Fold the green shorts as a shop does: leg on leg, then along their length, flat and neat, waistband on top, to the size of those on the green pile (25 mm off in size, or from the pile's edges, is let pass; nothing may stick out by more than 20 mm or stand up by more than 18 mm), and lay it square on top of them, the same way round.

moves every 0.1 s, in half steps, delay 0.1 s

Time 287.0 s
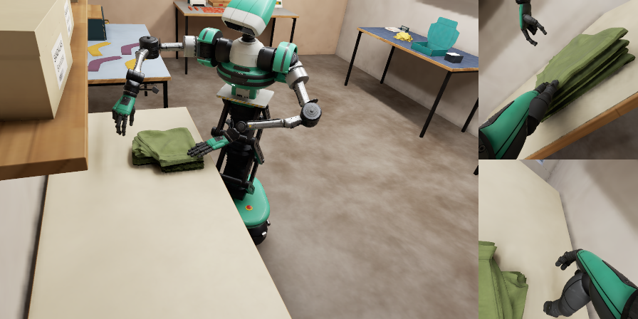C534 R390692576490599502480500402072t515503624i524590626m506590626r490540566l479539560e393637683 L478734595475596489589527536031t556396574i527356596m504344599r482354596l460377586e595676613

Lr500503503
Li500502502m500505504r500503504
Lm500505505r500504504
L502508499m500506507r500504505
L503510498i500502503
L505510496m499506508r499504505
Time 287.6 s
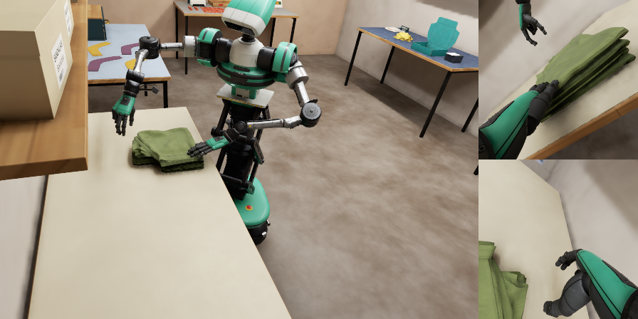C534 R390692576490599502480500402072t515503624i524590626m506590626r490540566l479539560e393637683 L478734595475596489589527536030t556396574i527356596m505346598r483354596l460377586e595676613

L505510496
L505510494i500502502m499507509r499505505
L506512491i500502502m499506508
L506512491
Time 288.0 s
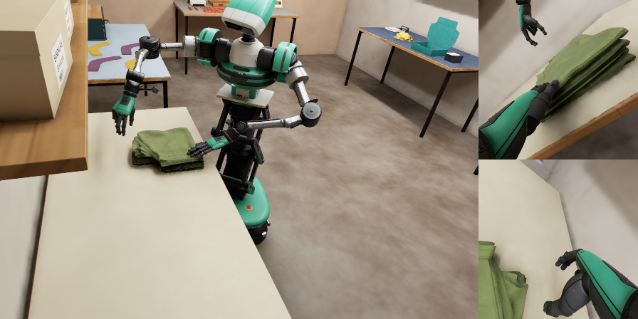C534 R390692577490599502480500402072t515503624i524590626m506590626r490540566l479539560e393637683 L478734594475596489589527535030t556396574i527357597m505346600r483355597l460377586e595675613

L507512490
L507512490m497506507
L507512490i499501501r498503503
L507512490
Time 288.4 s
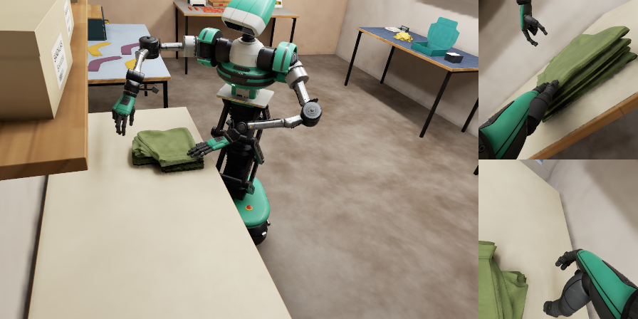C534 R390692577490599502480500402072t515503624i524590626m506590626r490540566l479539560e393637683 L478734593475596489590528535030t556396574i528357598m507346601r483356598l460377586e595675613

L507512490m495507507
L507512490i499501500r497503503
Li498501500
Lm494508508
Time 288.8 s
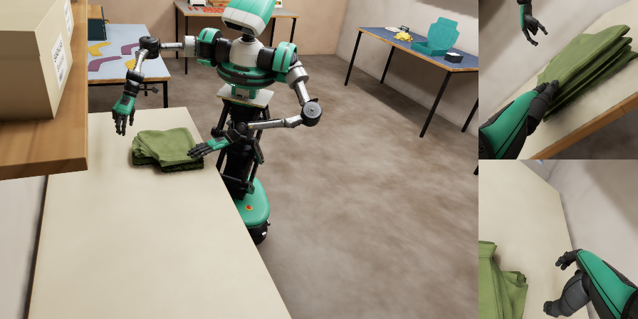C534 R390692577490599502480500402072t515503624i524590626m506590626r490540566l479539560e393637683 L478734593475596489590528534030t556396574i527357597m506346601r483356598l460377586e595674612

L507512492
Li499501502
Lm494508509
Lm493508509
Li500500501r498502503
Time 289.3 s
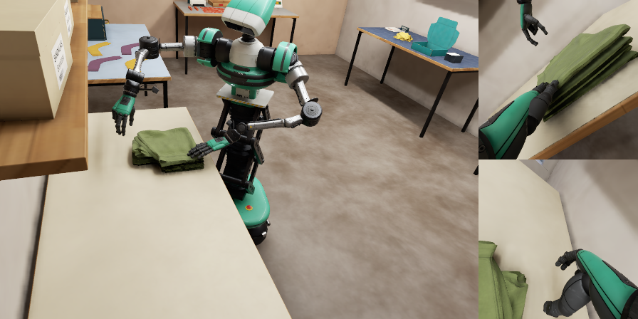C534 R390692577490599502480500402072t515503624i524590626m506590626r490540566l479539560e393637683 L478734592475596489590528534030t556396574i526357597m505346601r482356598l460377586e595674612

L507512492m494509509
L508512491
L507512490i501500500
L507512490i501499499m494510509r499502502
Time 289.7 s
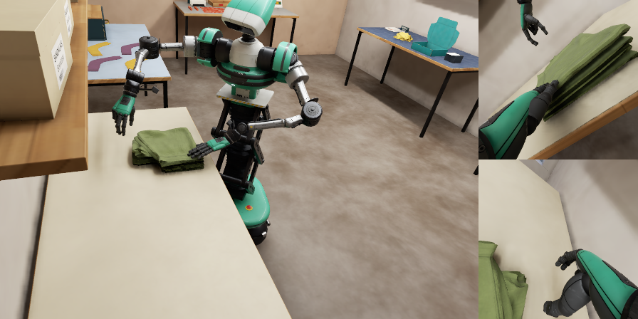C534 R390692577490599502480500402072t515503624i524590626m506590626r490540566l479539560e393637683 L479734592475596489590528534030t556396574i526356597m504346601r482355598l460377586e595674612

L508512491
L510514490i500500499
L510512490i500500499m495510510r500502502
Li500501500
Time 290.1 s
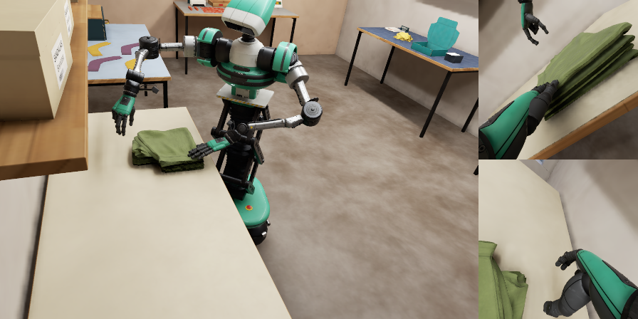C534 R390692577490599502480500402072t515503624i524590626m506590626r490540566l479539560e393637683 L479734591475596489590528534030t556396574i527355596m504346601r482355598l460377586e595674612

L508512491i500501501
Lm496510511
L508512491m496511511r500502502
hold
